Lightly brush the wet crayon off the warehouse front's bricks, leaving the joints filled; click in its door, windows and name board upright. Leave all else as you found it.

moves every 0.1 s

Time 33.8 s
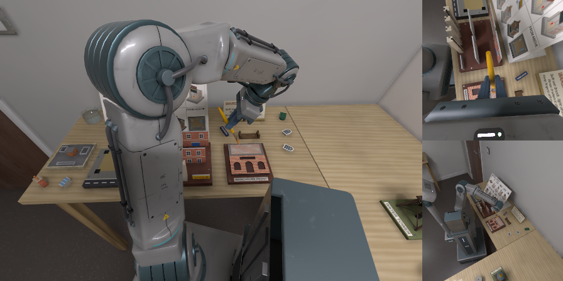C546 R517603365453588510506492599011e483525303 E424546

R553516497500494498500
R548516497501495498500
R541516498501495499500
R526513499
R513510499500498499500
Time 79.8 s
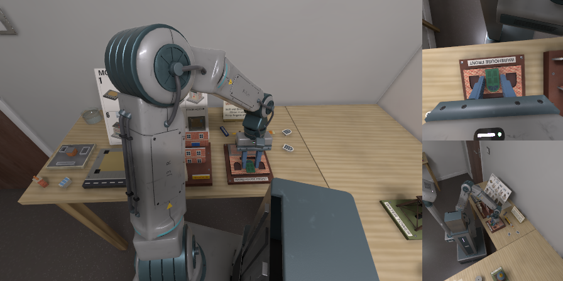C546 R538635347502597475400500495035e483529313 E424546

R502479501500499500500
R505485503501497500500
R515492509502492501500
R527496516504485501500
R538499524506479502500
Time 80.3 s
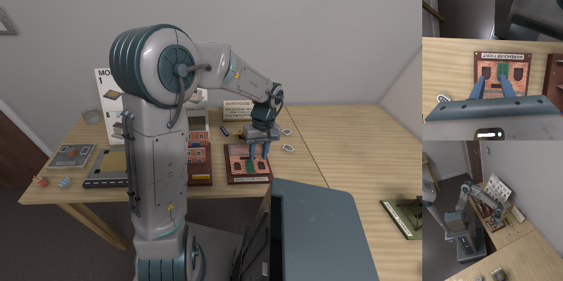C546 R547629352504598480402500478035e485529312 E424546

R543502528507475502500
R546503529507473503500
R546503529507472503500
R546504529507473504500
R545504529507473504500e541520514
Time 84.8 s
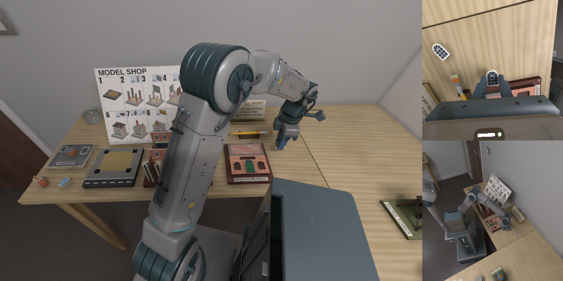C546 R569631369500600500493500400027e506536319 E424546

R466491483500460500500
R465493483500460501500
R466496483499460501500
R466498483499460500500
R465499483500460500500
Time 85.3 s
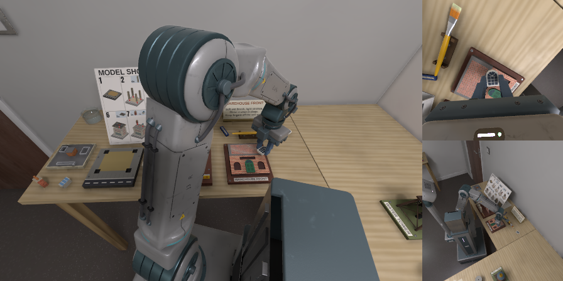C546 R549628359501600500568500427027e498528304 E424546

R465500483500460501500
R466500483500461501500
R466500484500461500500
R467501484500462500500
R473504487500469500500
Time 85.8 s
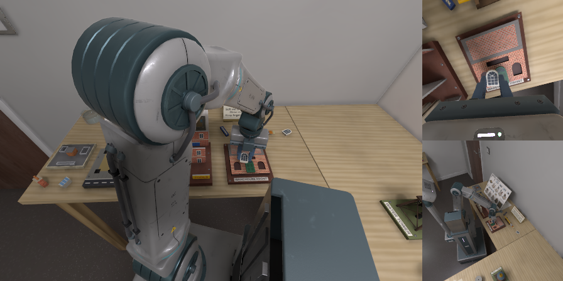C546 R533628351501600500599500483027e489523290 E424546

R481508490500477501500
R490510495499487501500
R496509498
R499506500500500500500
R500503500
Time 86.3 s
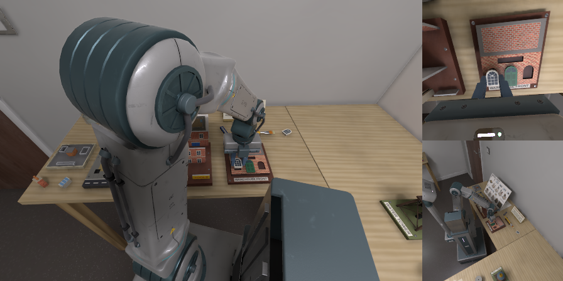C546 R527633348500600500600500505027e488523289 E424546

R501502500
hold
R500501500
hold
hold
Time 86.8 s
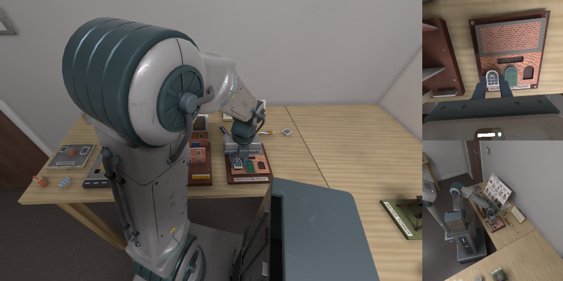C546 R527633348500600500600500505027e488523289 E424546

hold
R500502499
R500504499500499500500
R500505499
R500506500
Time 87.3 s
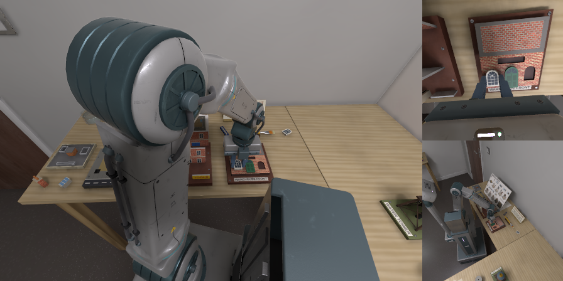C546 R527635348500600500600500506027e489523290 E424546

R500506500
R500505500
hold
hold
R500502501
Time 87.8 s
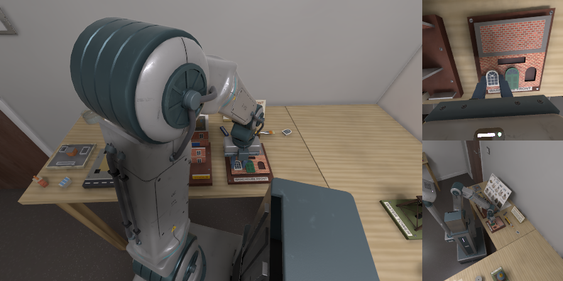C546 R527636348500600500600500506027e489523291 E424546

hold
hold
R500503501
hold
hold
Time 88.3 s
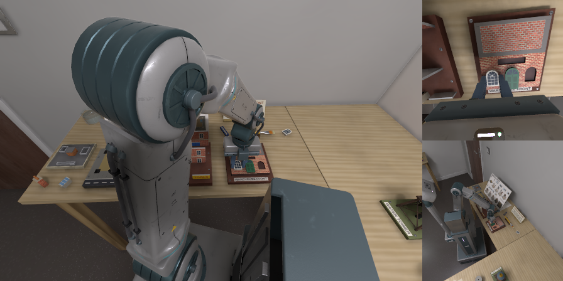C546 R527636348500600500600500506027e489523291 E424546

R500503501500500500510
R500503501500500500506
hold
hold
R500494500
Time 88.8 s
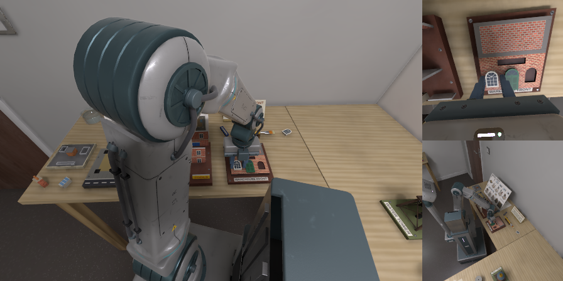C546 R527636348500600500600500506033e489523291 E424546

R499483500
R502478501500501500500
R506485504500503500500
R514492512500508500500
R525496522500514500500
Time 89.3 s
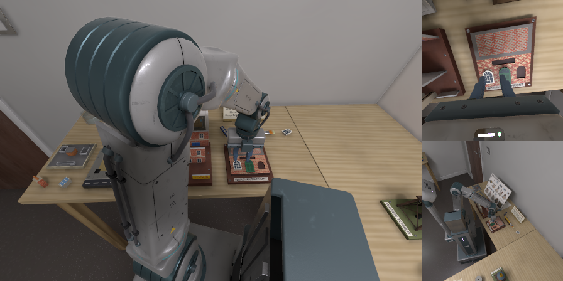C546 R531629352500600500600500497033e489523290 E424546

R535498529500518500500e522508531
R541501534500521500500e527512535
R543502535500523500500
R542502536500523500500
R542502536500523499500
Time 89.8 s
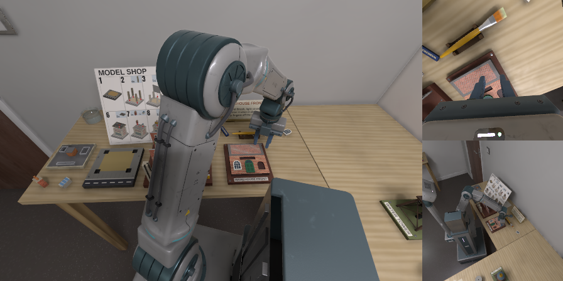C546 R553629370500600500591500458033e501530308 E424546

R543502536500523499500
R543502536501522500500
R543502535501522500500
R542502535500523499500
R542502536500523499500
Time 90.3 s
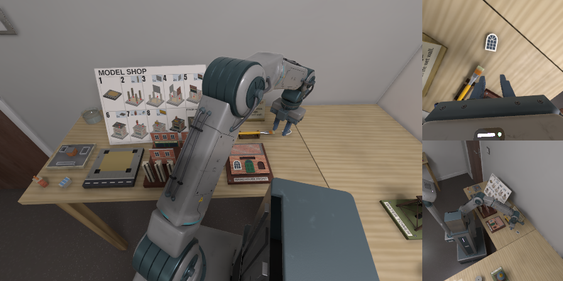C546 R573630387500600499569500428033e514545328 E424546

R539504533501520499500
R532508526501516500500
R521511518501511500500
R511511509500506499500
R504508503500502499500
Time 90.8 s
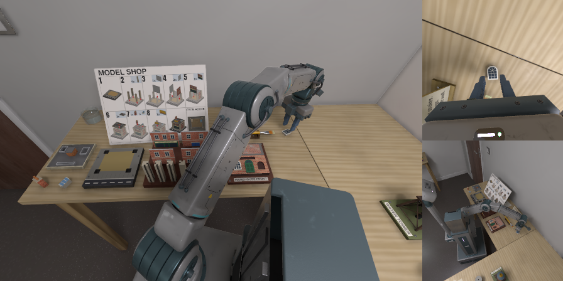C546 R588635399500600499547499412033e525563339 E424546

R501504501
R500502500
hold
hold
hold
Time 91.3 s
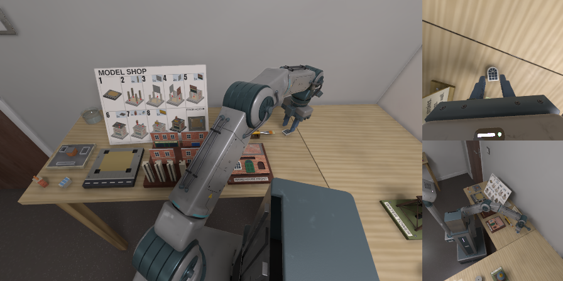C546 R588636400500600500548500412033e525563340 E424546

R500503500500500500513
R500508500
R500513499
R500514499
R499510500
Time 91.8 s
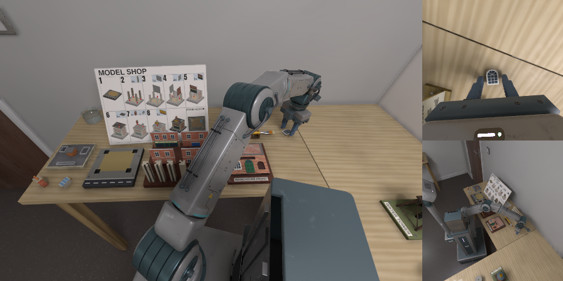C546 R588641399500600500548500412046e525564340 E424546

R499506500
hold
hold
R500500500
hold
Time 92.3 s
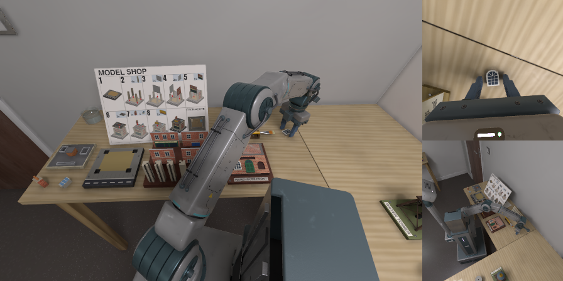C546 R588642399500600500548500412046e525564340 E424546

hold
hold
R500500500500500500460
R500500500500500500460
R500500500500500500460
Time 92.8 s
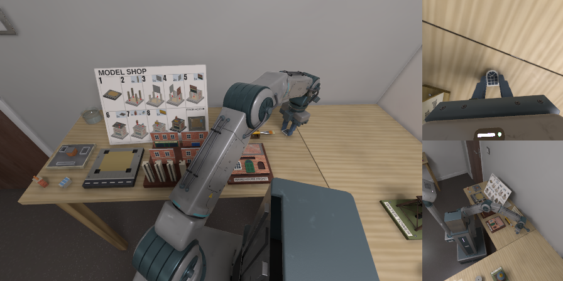C546 R588642400500600500548500412027e525564341 E424546

hold
hold
hold
R500491500
R500483499
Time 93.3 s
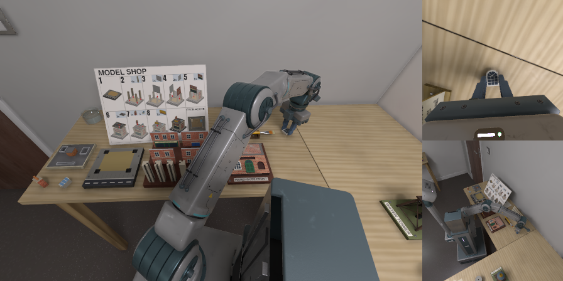C546 R588640400500600500548500412027e525564340 E424546

R497483496500498500500
R493489490500494500500
R484491480500487500500
R476490469500480500500
R470490461500475500500
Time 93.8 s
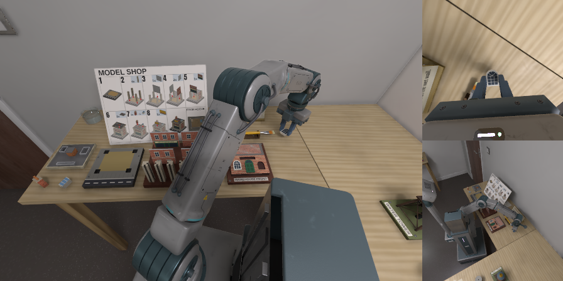C546 R580634389501600500566500425027e520552333 E424546

R467492458500473500500e479459462
R465494457500472501500
R466494456500472501500
R466494456499472500500
R466494456499472500500
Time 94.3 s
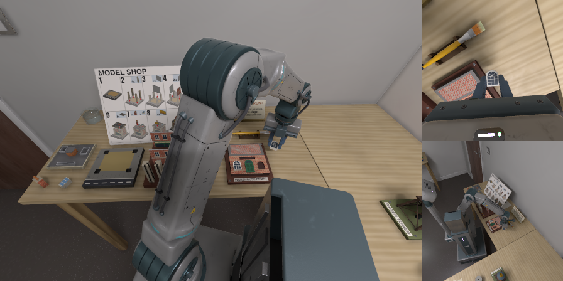C546 R562631366501600500595499468027e508533312 E424546

R467494457500473501500
R469496460500474501500
R475501469499479500500
R484506479499486500500
R493508490
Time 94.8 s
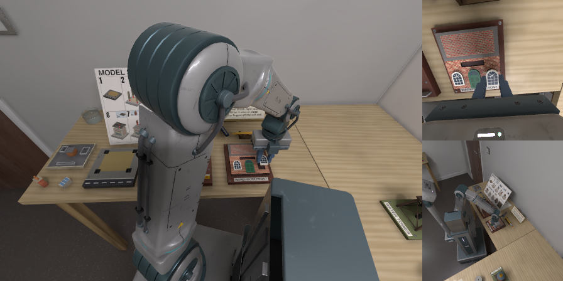C546 R549631349500600500600500505027e498525296 E424546

R498507497
R499506500500500500500
R500504500
hold
hold
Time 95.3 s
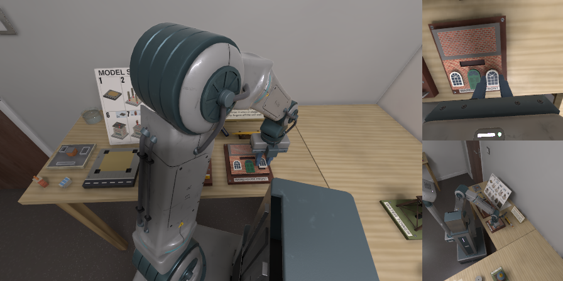C546 R549633349500600500600500505027e498526297 E424546

R500500500
hold
hold
R500502500
R500504499500499500500
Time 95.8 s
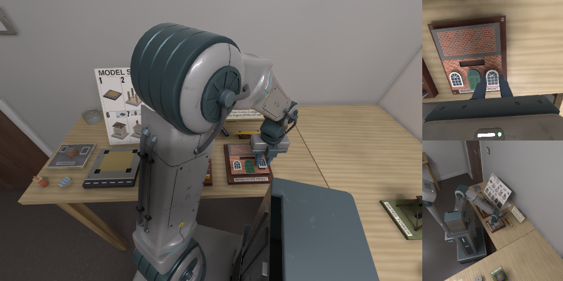C546 R549634349500600500600500505027e498526297 E424546

R500506499
R500506499
R500506500
R500505500
R500503500
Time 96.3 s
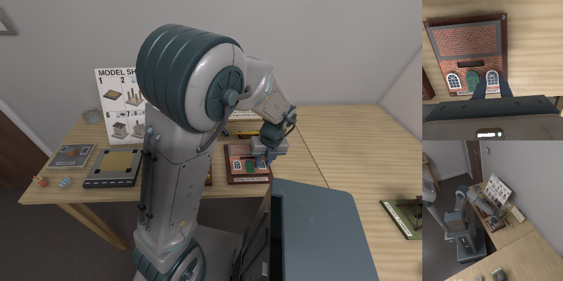C546 R549636349500600500600500506027e499526298 E424546

hold
hold
R500502500500500500510
R500502500500500500506
R500502500
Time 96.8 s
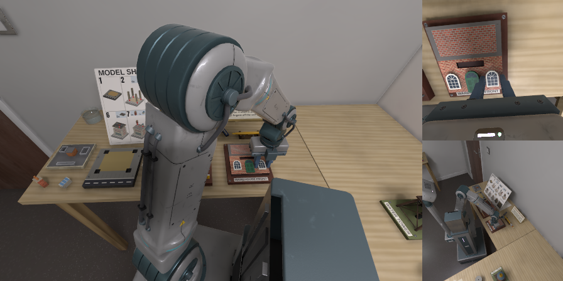C546 R549637349500600500600500506033e499526298 E424546

hold
R500494500
R500483500
R499478501500498500500
R497484504500495500500
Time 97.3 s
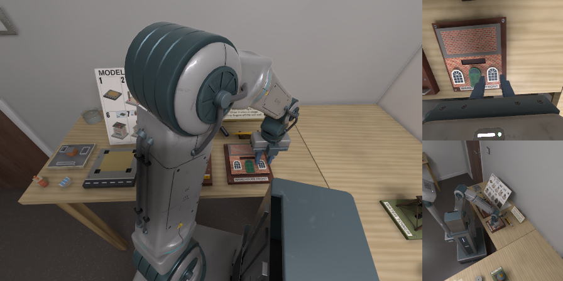C546 R549630349500600500600499508033e497525296 E424546

R492492513500487500500
R486496522500477500500
R482498530500468500500
R479500534500463500500
R478502536500462501500
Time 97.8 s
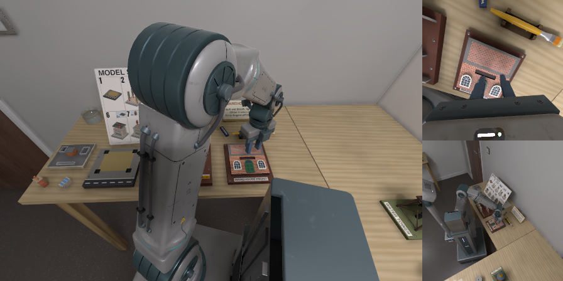C546 R541629361500600500587500550033e497526299 E424546

R477502536500461500500e507506515
R478502536500461500500
R478502535501461500500
R477502536501461501500
R478502536500461500500
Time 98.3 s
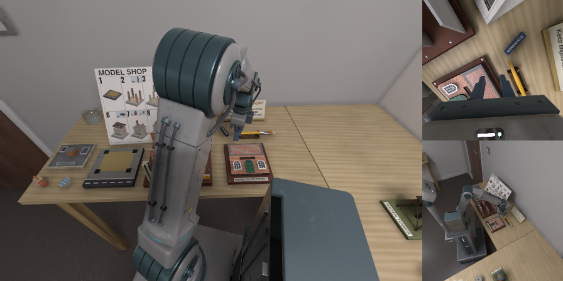C546 R528630382500600500525500597033e500530308 E424546

R478502536500461500500
R477502535500461500500
R480504532501465500500
R483508527501471500500
R488511518500480501500
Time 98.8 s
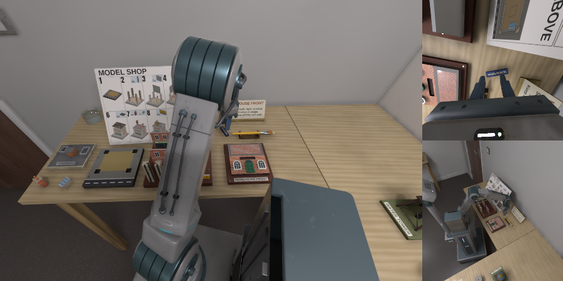C546 R517633398500600500464500593033e502535320 E424546

R494512509500490500500
R499509503501497500500
R500505501
hold
R500501499
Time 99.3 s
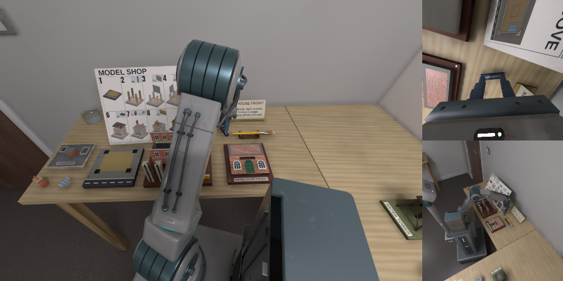C546 R517636400500600500459500591033e503537323 E424546

R500500499
hold
hold
R500501500500500500540
R499503500500499500540
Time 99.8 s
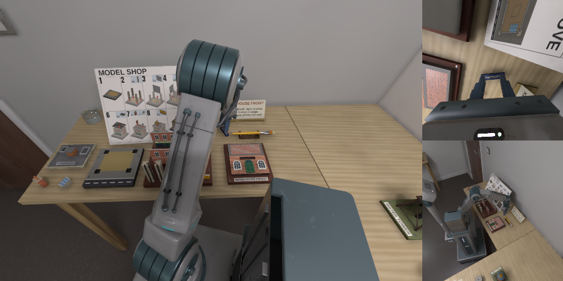C546 R517636400500600500459500591033e503537322 E424546

R499506499500499500540
R499509499500500500540
R499510499500500500540
R499511500500500500540
R500509500500500500511e505504503
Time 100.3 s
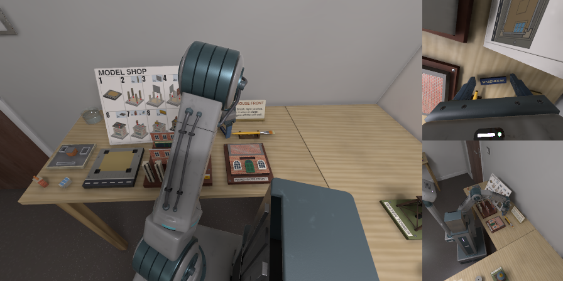C546 R516641399500600500458500591078e504538324 E424546

R500505500
R500502500
hold
hold
hold
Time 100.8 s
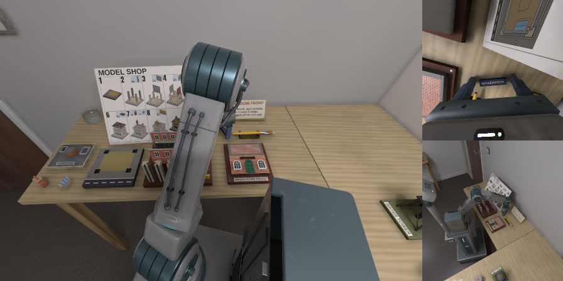C546 R516642399500600500458500591080e505539324 E424546

hold
hold
R500500500500500500460
R500500500500500500460
R500500500500500500460
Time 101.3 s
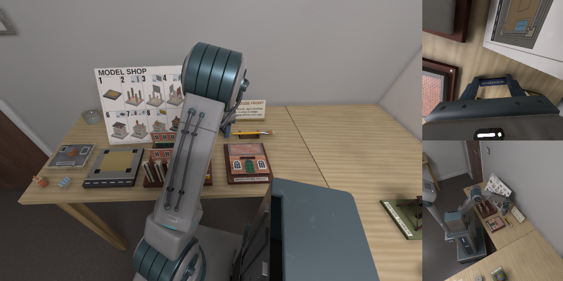C546 R516642399500600500458500591061e505539324 E424546

R500500500500500500490
R500500499500500500490
R500500499500500500490
hold
hold
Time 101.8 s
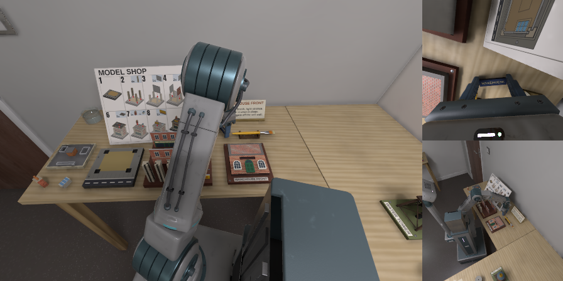C546 R516642399500600500458500591061e505539324 E424546

hold
hold
R500491500
R500483500
R501483498500502500500
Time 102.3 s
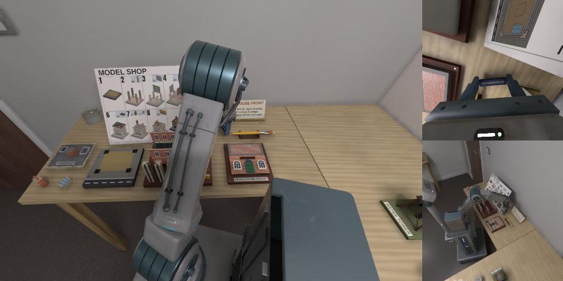C546 R516638399500600500458500591061e504538323 E424546

R502489495500507500500
R504490488500516500500
R506490480499525500500
R508491475499532500500
R509492473500535500500
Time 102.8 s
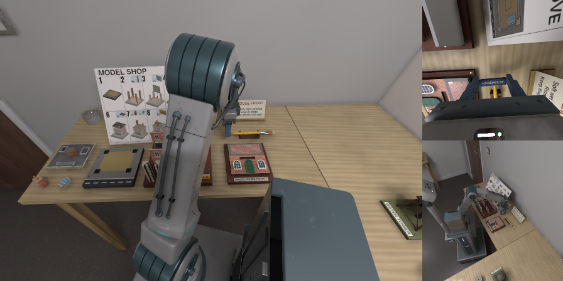C546 R519633390500600500498500600061e501533316 E424546

R509492472500536500500
R510492471499537500500
R510493472499537500500
R510494472499537500500
R512495473500537500500
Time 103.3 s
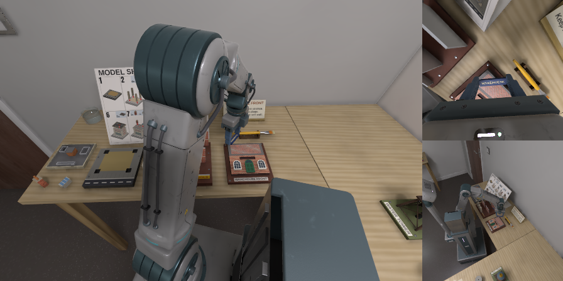C546 R524629377500600500556500583061e496528306 E424546

R515496474500536499500
R517497476499536499500
R519499477499536500500
R519501478500535500500
R518503479500532500500
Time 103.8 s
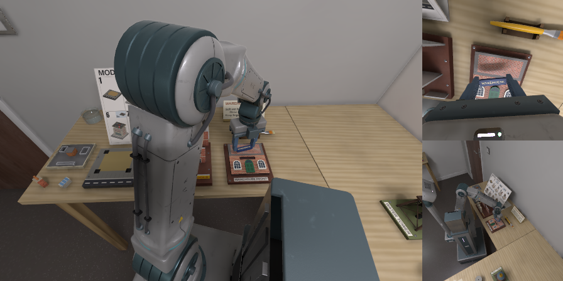C546 R533628364500600500595500530061e494525299 E424546

R513506485500524500500
R508509491499515500500
R503509496499507500500
R501507499
R500505500
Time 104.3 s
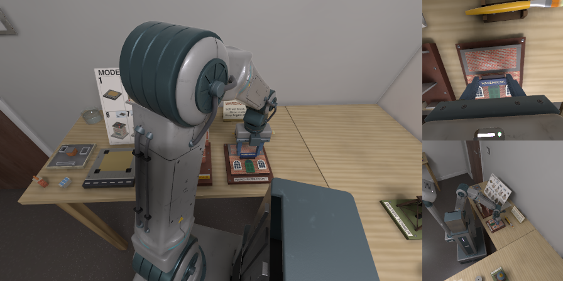C546 R537632359500600500600500505061e495526300 E424546

R499503500
R499502500e503500498
R500501500
hold
hold
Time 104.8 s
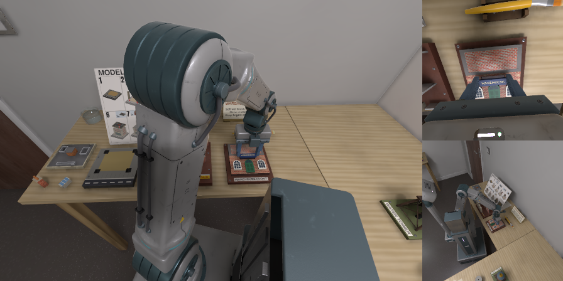C546 R537633359500600500600500505061e496526300 E424546

hold
R500501500
R501502501
R501504501501501500500
R501505501
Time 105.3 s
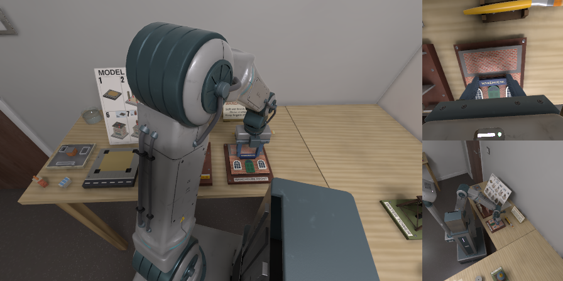C546 R538634360500600500600500504061e496526300 E424546

R501505500500501500500
R500505500
R500504500
R500505500
hold
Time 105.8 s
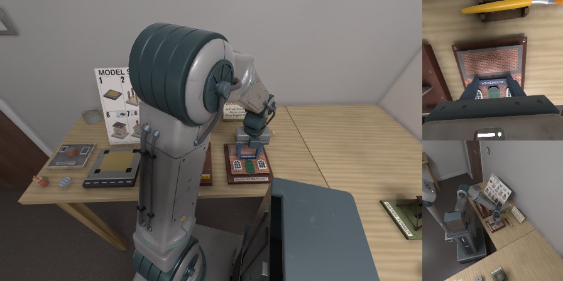C546 R538636360501600500600499504061e497526301 E424546

hold
R499504500
R499503500
hold
R500502500
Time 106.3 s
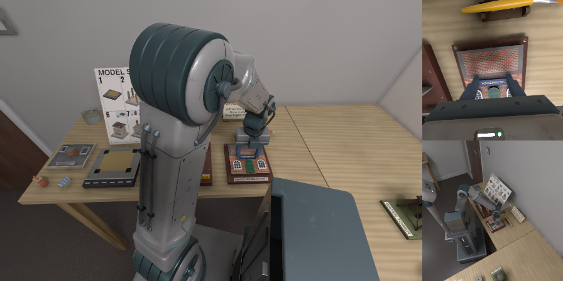C546 R538636360500600500600500504061e496526301 E424546

hold
hold
R500502500500500500510
R499502501500500500508
hold
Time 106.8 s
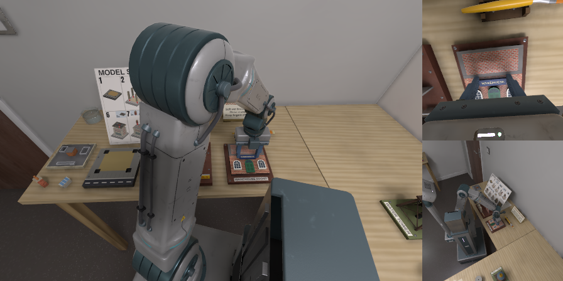C546 R537636360500600501600500504061e496526301 E424546

hold
hold
hold
R500501500
hold
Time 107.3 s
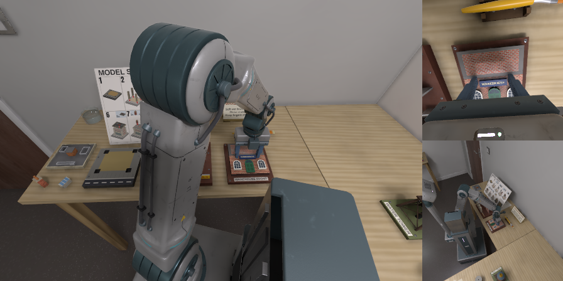C546 R537637360500600500600500504069e497526301 E424546

R500500500
R500499500
R500495500
R500490499
R500489500
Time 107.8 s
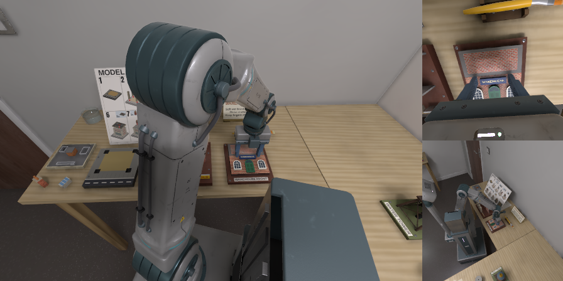C546 R537634360500600500600500504069e496526300 E424546

R500492500
R500496500
hold
hold
hold
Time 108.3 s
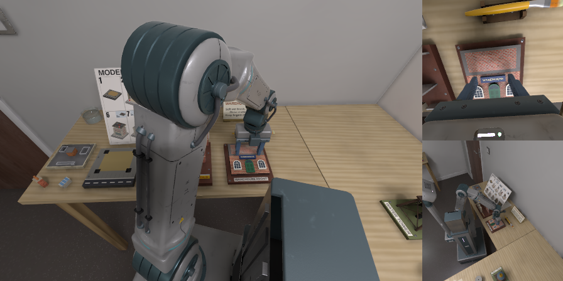C546 R537632360500600500600500504069e495526299 E424546

R500501491500500500460
R501502481500499500460
R501502473500499500460
R501502472500499500471
R501501481
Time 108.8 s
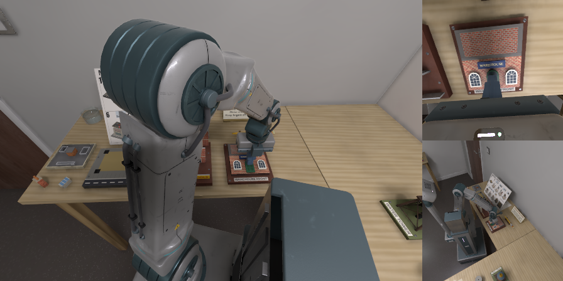C546 R538633349500600501600500505000e493524294 E424546

R500501493
R500506499
R500511500
R500513500
R500515500
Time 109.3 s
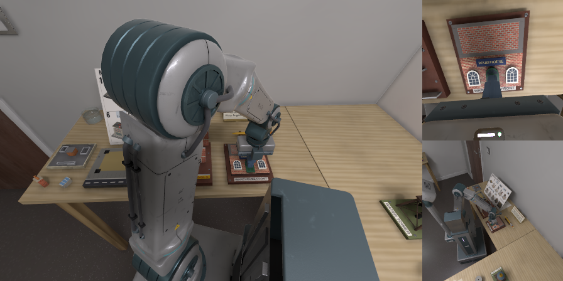C546 R538635348500600501600500505000e494524294 E424546

R500516500
R500515500
R500505500
R497496501
R485491502
